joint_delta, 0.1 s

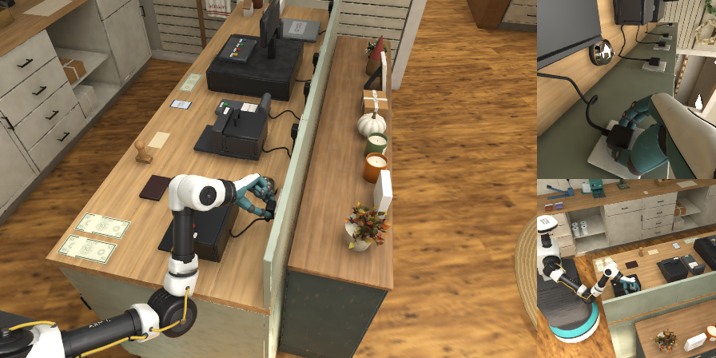R joints 57 37 98 2 -97 -39, 551 -557 166, 3 -78 -62, 100 8 -5, 29, tips 16 23 124, 24 68 125, 8 67 125, -10 43 56, -22 42 51. Torso joints 205. Camera -35 -686 902, 67 15 -72, 23 -97 1

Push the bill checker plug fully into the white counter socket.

R495518488516515502485t502546477i496474490m497476489r500499500l500500500
